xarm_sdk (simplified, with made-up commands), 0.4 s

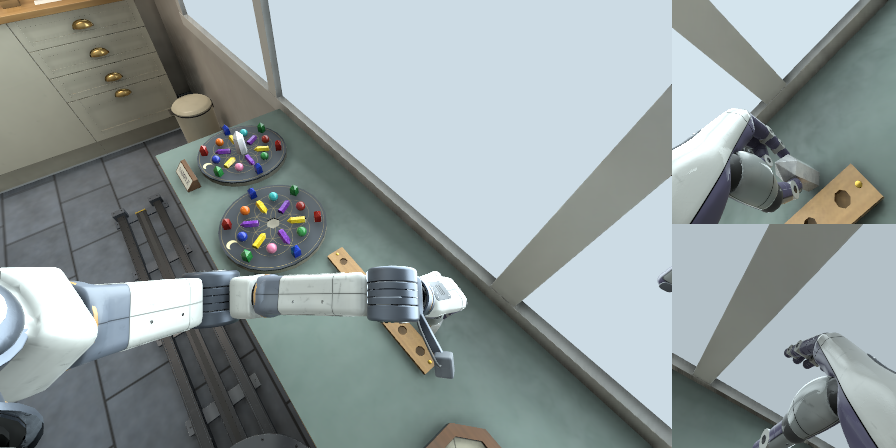R 641 -63 395, 0 0 -100, 100 0 0, 96, tips 15 -12 123, 21 106 124, 4 106 125, -13 107 122, -28 104 102. L 550 69 60, 7 -1 -100, -98 21 -7, 13, tips 15 -26 125, 15 -66 126, 6 -44 74, -10 -40 66, -21 -39 59. Camera 276 11 632, 35 49 -79, 81 -59 -1
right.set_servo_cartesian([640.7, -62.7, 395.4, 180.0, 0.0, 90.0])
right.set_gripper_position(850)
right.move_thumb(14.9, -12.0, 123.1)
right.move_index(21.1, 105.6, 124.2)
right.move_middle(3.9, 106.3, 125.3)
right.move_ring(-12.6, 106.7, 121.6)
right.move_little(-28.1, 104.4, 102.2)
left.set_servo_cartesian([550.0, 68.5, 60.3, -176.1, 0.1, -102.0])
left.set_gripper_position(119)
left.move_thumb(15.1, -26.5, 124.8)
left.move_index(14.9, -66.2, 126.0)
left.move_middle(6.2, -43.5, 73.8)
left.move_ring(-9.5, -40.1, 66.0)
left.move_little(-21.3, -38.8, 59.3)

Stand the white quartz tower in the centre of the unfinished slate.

right.set_servo_cartesian([640.9, -62.8, 395.3, 180.0, 0.0, 90.0])
left.set_servo_cartesian([549.5, 69.8, 71.0, -176.1, 0.1, -102.0])
left.set_gripper_position(0)
left.move_thumb(16.1, -42.2, 120.5)
left.move_index(17.0, -50.5, 121.1)
left.move_middle(6.2, -43.7, 68.4)
left.move_ring(-9.5, -40.1, 60.9)
left.move_little(-20.4, -40.1, 55.3)
